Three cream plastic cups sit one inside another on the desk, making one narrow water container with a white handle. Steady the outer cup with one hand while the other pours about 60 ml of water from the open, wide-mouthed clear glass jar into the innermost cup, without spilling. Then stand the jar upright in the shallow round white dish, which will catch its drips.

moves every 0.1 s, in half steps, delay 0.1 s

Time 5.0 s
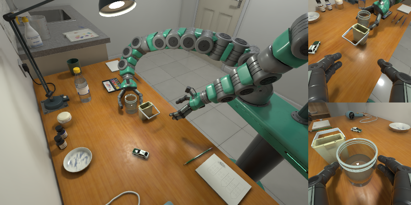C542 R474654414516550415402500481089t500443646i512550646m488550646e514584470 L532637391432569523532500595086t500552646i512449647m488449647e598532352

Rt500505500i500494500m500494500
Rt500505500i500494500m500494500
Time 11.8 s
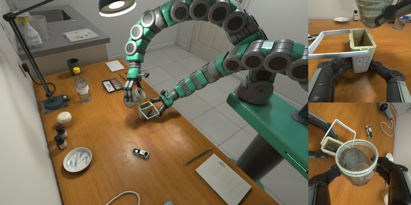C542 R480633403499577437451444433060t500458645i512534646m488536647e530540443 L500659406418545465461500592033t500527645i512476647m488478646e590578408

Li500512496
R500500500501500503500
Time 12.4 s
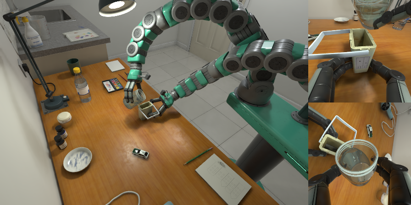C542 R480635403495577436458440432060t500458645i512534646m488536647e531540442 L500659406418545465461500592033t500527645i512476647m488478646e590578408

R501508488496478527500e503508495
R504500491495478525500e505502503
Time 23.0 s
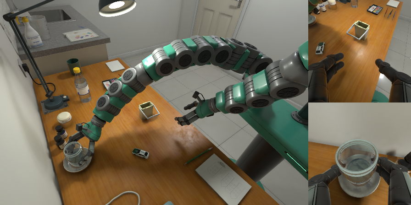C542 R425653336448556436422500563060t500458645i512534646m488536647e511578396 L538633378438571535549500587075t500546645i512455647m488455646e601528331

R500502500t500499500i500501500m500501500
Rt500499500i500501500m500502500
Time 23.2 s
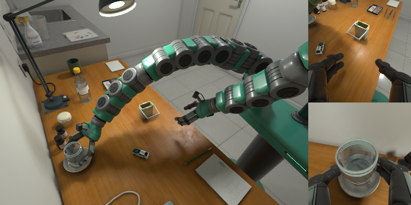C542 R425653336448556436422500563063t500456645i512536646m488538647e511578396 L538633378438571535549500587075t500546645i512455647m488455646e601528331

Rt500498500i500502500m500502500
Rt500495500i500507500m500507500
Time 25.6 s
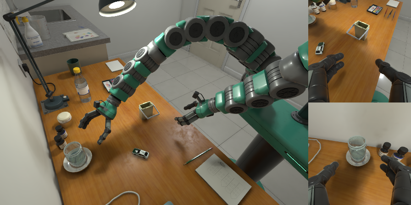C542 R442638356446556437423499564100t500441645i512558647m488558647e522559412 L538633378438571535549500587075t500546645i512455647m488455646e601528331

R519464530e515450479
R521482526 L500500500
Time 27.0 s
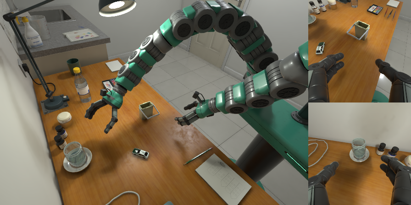C542 R446631362448556436422500563100t500441645i512558647m488558647e527548413 L538633378438571535549500587075t500546645i512455647m488455646e601528331

hold
hold
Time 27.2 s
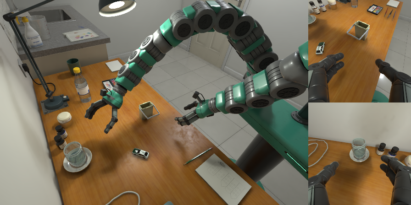C542 R446631361448556436422500563100t500441645i512558647m488558647e527548413 L538633378438571535549500587075t500546645i512455647m488455646e601528331

hold
hold
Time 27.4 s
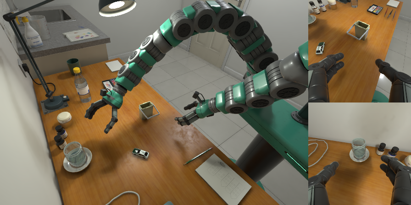C542 R446631361448556436422500563100t500441645i512558647m488558647e527547413 L538633378438571535549500587075t500546645i512455647m488455646e601528331

done
